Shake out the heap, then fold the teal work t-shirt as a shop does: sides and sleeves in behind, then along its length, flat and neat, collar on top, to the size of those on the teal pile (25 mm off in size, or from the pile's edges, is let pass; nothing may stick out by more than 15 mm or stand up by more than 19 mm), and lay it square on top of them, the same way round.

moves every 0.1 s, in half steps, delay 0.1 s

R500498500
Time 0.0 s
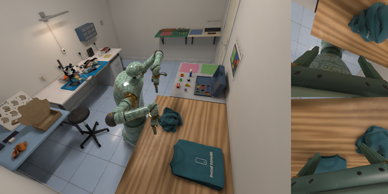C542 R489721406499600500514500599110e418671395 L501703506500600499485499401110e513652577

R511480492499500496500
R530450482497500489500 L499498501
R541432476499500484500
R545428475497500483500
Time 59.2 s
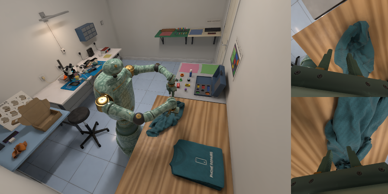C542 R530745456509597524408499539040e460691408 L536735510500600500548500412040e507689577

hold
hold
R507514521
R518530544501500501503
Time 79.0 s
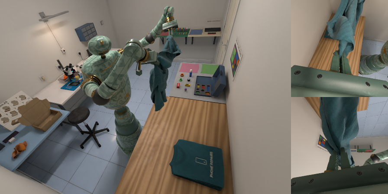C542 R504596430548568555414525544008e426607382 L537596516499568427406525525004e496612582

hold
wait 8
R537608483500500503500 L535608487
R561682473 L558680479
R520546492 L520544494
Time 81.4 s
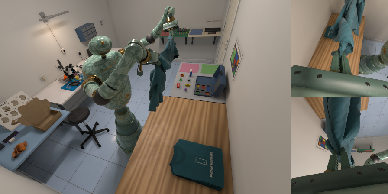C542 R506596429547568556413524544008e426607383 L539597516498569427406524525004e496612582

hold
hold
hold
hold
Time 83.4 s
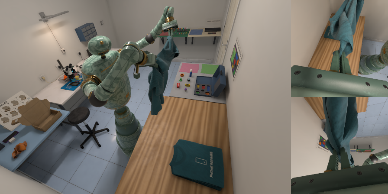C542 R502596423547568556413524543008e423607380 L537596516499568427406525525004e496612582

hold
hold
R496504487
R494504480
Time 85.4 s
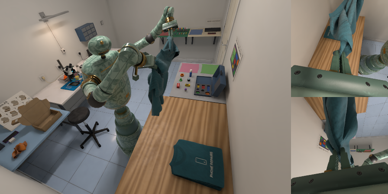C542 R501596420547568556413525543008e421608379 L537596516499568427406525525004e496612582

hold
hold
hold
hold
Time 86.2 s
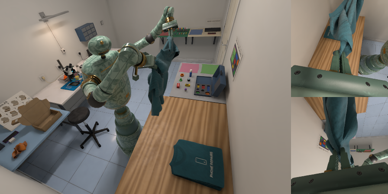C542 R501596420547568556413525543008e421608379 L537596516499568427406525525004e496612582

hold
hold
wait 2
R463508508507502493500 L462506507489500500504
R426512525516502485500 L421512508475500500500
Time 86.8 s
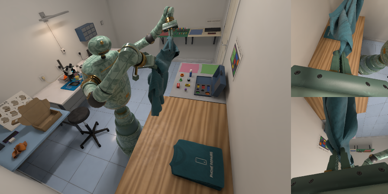C542 R500596421548567557413525544008e419610377 L536596515498567426406525525004e496615585

R409512534520502480500 L401512511470500501500
R414510535518502482500 L405508509473500501500
R448508521511500489500 L443506505483500500500
R483506506 L484504501
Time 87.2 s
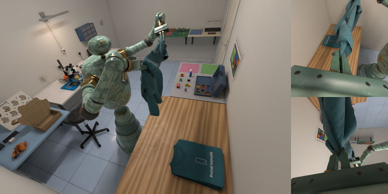C542 R482598428556551565418530548008e406623368 L517598517500552415406530518004e489627600

L503504500499502501500
hold
hold
L496498501
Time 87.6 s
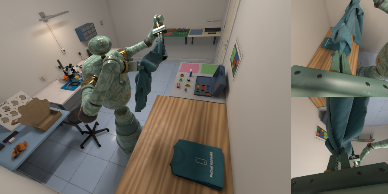C542 R482598428556551565417530548008e405623368 L517599517498551414406529519004e489627600

hold
B501503500
B503513500
B505527500
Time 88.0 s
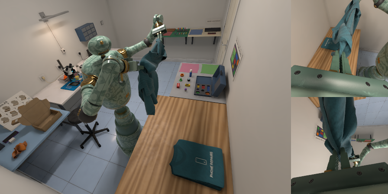C542 R482598428556550566417530548008e407623370 L517598517499551414406529519004e491627602

B508538501
B509542501
B508537501
B505527500
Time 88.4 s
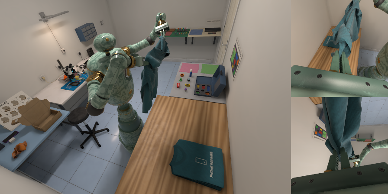C542 R492599444556551566417530548008e416623385 L527599533499551414406529519004e500627617

B502512500
hold
hold
hold
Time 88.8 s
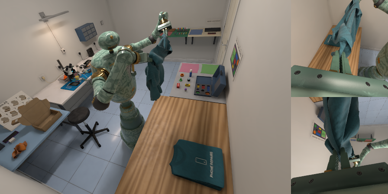C542 R494599447556551566417530548008e418623388 L528599536499551414406529519004e501627620

hold
hold
hold
hold
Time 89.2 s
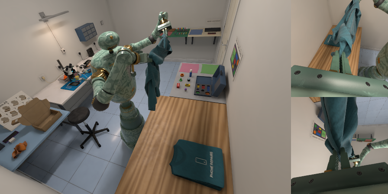C542 R495599448556551566417530548008e418623388 L529599537499551414406529519004e501627620

hold
hold
R500498503 L500500503
R499498501500500500500
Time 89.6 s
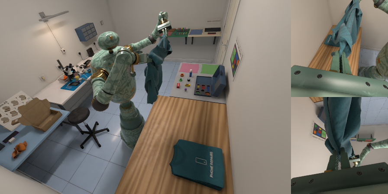C542 R494599448556551566417529548008e418623388 L529599536499551414406529519004e501627620

R499500499
R497506497 L500504500
R499514499e500514497 L500514500e504514499
R501522499e503524497 L500522503e504526499
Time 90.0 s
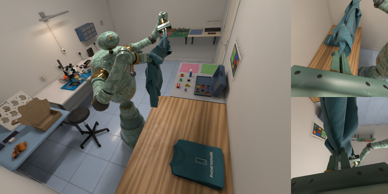C542 R494599448556551566417529548008e418624387 L529600536499551414406529519004e501628620

R501530499e504534499 L501530501e504534499
R500538497e503540497 L500538500e506538500
R500548497e504548496 L500546500e504548501
R499550499e503552494 L501550501500500500500e503550503
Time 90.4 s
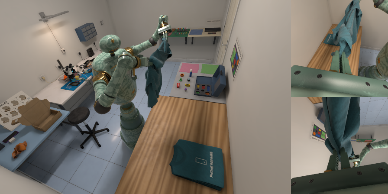C542 R495608448556551566417529548008e419633387 L529608536499551414406529519004e502637620

R500548500e501548496 L500548503e504546504
R500546500e501546496 L499544501e506546503
R499546499500500500500e503546494 L499544501e504548501
R499540499e504542496 L500540503e503542503
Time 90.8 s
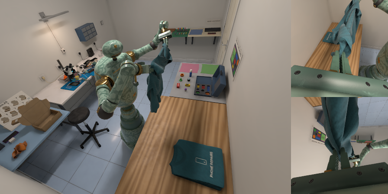C542 R495619448556551566417529548008e420644386 L529619536499551414406529519004e503648620

R499532499e504534496 L500532503e503534503
R499534499e504538496 L499536501e504538501
R499534499e504538496 L499534501e506538500
R499534499e504536496 L501532501e504536501
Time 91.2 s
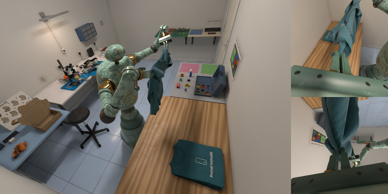C542 R495627447556551566417529548008e421653385 L529627536499551414406529519004e504656620

R499534499e504536496 L501534501e503536503
R500530500e504530496 L499530501e504532501
R499534499e503534494 L499534501e504536504
R499540499e506542494 L499540501e506542503
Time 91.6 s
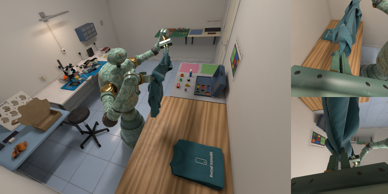C542 R495634447555551566417529548008e422660384 L530635536499551414406529519004e505664621

R499538499500500500500e509544494 L500540503e507544501
R499538499e509542494 L500538503e507542501
R499544501e507546493 L497542503e506544503
R497542500e507546493 L497542503500500500500e506546503
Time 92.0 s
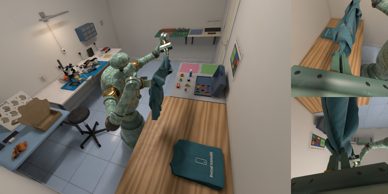C542 R495644447555551566417529547008e423671382 L530644536499551414406529519004e507674621

R499538499e507542493 L499540501e507542501
R499540499e507542493 L499540501e507542501
R497540500e507544493 L499540501e507544501
R497538500e507540493 L499536501e506540503
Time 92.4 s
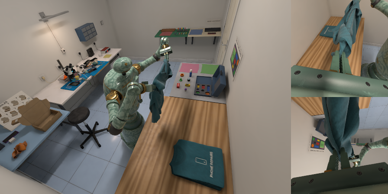C542 R495653447555551566417529547008e425680381 L530654536499552414406529519004e509684621

R497540500e507542493 L497538503e506542503
R497534500e509540494 L497534503e506540503
R497528500e507532493 L497530503e506532503
R496528501e510534493 L496526504e508534500
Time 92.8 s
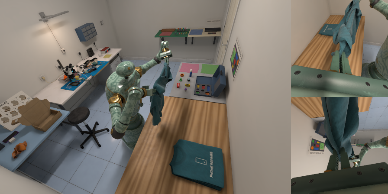C542 R495662447555551566417529548008e427689380 L530662536499551414406529519004e510692622

R494524500e514532494 L497522503e511534497
R496514501e510522496 L496516501e507522499
R496504501e504510499 Le501510501
R493498501499500499500 L494498503499500499500
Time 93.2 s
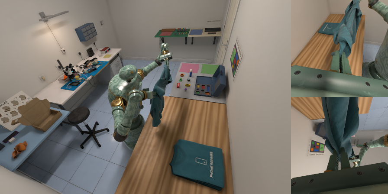C542 R495666447555551566417529548008e429694379 L529666536499552414406529519004e512697621

hold
hold
hold
hold
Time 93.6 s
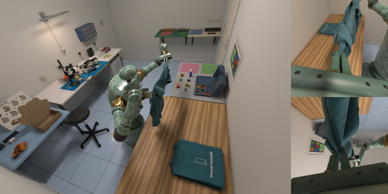C542 R494666448556551566417529547008e429694379 L529666536499551414406529519004e512697622

hold
hold
R493530493500502500500 L493530496
R489558486 L487558490
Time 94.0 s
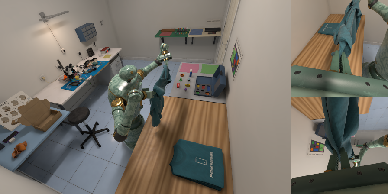C542 R494667447556551566417529547008e427695378 L529667536499551414406529519004e511698623

R486568483 L485568487
R492570483499502501500 L489570486
R518574482490504504500 L517574483508500497500
R548578478479504507500 L548578480518496493500
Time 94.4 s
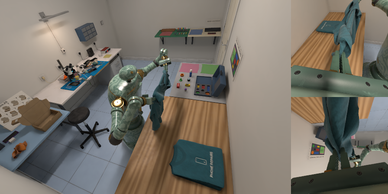C542 R493682444556552564418529549008e417702377 L527682533499552414406530519004e506704627

R564582473475506508500 L564582476524494490500
R564582473476506510500 L564580476524494487500
R561578473477506508500 L561578479524494487500
R561578473476506507500 L562578478523494489500
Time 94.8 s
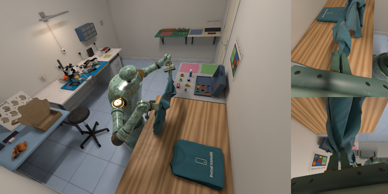C542 R506700439554565553417532546008e425704378 L540699527506565425408533521004e513709619

R561580473475506508500 L565578478523494489500
R564578473475508508500 L564578479523494489500
R564570473479506504500 L562572478520494489500
R561560473483504503500 L562564478513494490500
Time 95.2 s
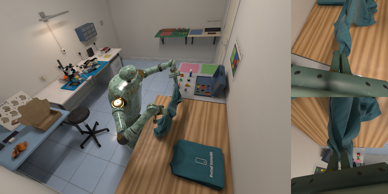C542 R520717433552576538417535543008e435706381 L554717522513576437409535523004e519714610

R561556473486506503500 L564560476511496492500
R562556475486506500500 L565560478511496492500
R562556475486504500500 L564560479510496490500
R562556472487504501500 L562560478510496490500
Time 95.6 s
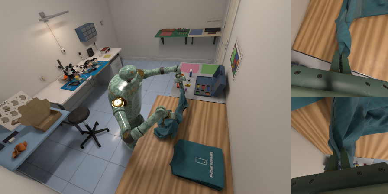C542 R534729428552580529418538542008e444709384 L568730517519581444411538524004e523720601

R561554473487504501500 L564560476510496490500
R562556475486504500500 L565560478510496490500
R564556473484506501500 L565560478511494489500
R562556472484506501500 L565560478513494490500
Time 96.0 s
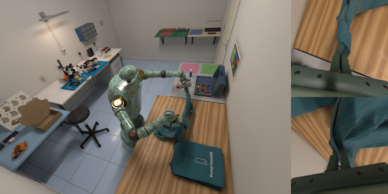C542 R548741423551583520418541540008e453712390 L582743511525583451412541525004e526725589

R561556473486504500500 L565558478511496492500
R561556473486504500500 L562558478510496490500
R561554473486504500500 L564558479511496489500
R558552476487504501500 L559554480510496490500
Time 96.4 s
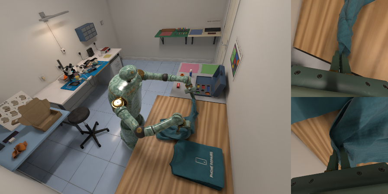C542 R562753417551585511419544538008e464715399 L596757506531586458414543526004e528727575

R535532485490504501500 L537532489507496493500
L513510499
hold
R497500497499500499500
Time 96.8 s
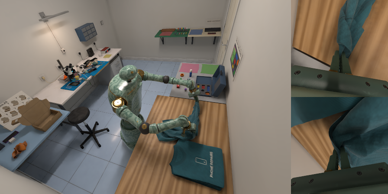C542 R569758415550586506419545537008e468715403 L603762504534586462415545526004e528726570

hold
hold
hold
hold
R499500499499500499515 L501500501500500500519
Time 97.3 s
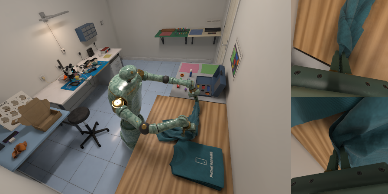C542 R569759415551586506419545537008e468716403 L602763504534586462415545526004e528727570

hold
L499498501
hold
hold
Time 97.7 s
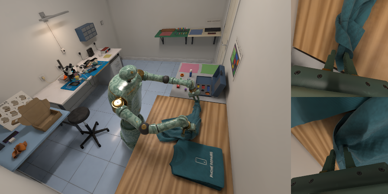C542 R569759414551586505419546537023e468716403 L603763504534586462415545526023e528726570

hold
hold
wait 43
R500498500500500500522 L500498500500500500522
hold
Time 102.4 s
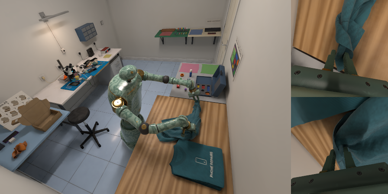C542 R569759415551586505419546537023e468716403 L603763504534586463415545526023e528726570

hold
R497498500 L497498500
R493486501 L494484503
R486458503 L487456507
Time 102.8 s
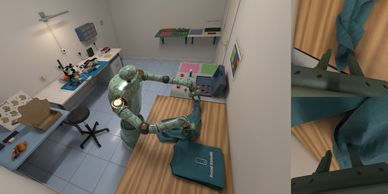C542 R568759415551586505419546537045e467715402 L603762504534586463415545527045e528726570

R479436504 L480432511499500499500
R475430506 L477428514
R476432507 L479430513
R477432506 L480428511
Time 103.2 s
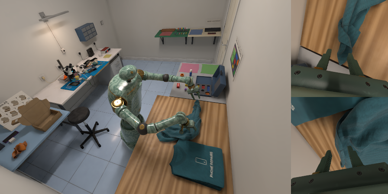C542 R564745415551586505419546537045e464709398 L599748506535586462415546526045e529722576

R465442498500504503500 L470438507501498504500
R436462481503512508500 L455458500506492509500
R417480467504518513500 L442476495508486511500
R411486464504518516500 L436480493508486514500
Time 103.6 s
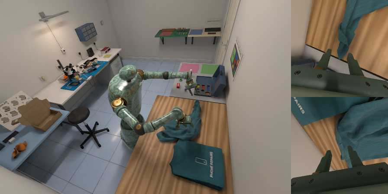C542 R553735413548588503420542543045e456703391 L591737507533588466412542524045e530717578

R411484467503518517500 L438480494508486514500
R411484467503520517500 L438482494508484514500
R410486466506520517500 L436482493510484516500
R407486466506520517500 L436480493510486516500
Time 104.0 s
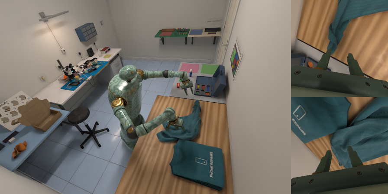C542 R534732405538593499423532555045e444700384 L577733506528593475407532515045e532711578

R407486466506520517500 L436480493508486514500
R408484467506520517500 L435480494508486514500
R408484467504520518500 L436480493510486516500
R411484467503520517500 L436480493510484516500
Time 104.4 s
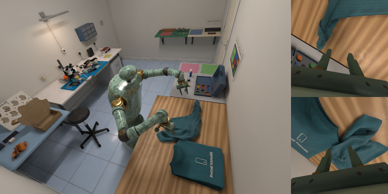C542 R514729398526596497429521568045e430696379 L564728504520597484403522507045e532702577

R411486467504520516500 L436480493508484514500
R408484467506518517500 L436478493508486514500
R408484467506518517500 L436478493508486514500
R411484467506520517500 L436478493508484514500
